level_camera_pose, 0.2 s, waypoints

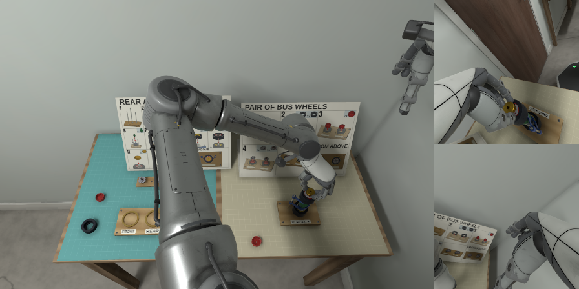R 372 354 409, 0 100 0, 40 0 92, 104, tips 9 -10 133, 25 112 135, 7 113 135, -11 113 131. L 285 733 369, 0 100 1, -82 -1 58, 17, tips 16 -35 134, 26 -69 136, 6 -68 135, -11 -46 60. Base. Camera 908, -1 80 60, 100 1 0
R593588352500600500540500592104t500500500i500500500m500500500r500500500 L571683342500600501418499558017t500500500i500500500m500500500r500500500 B500500500

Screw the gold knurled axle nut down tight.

R593589353500600500540500592104 L572683343500600500449500586002t501485495i498508497m500508497
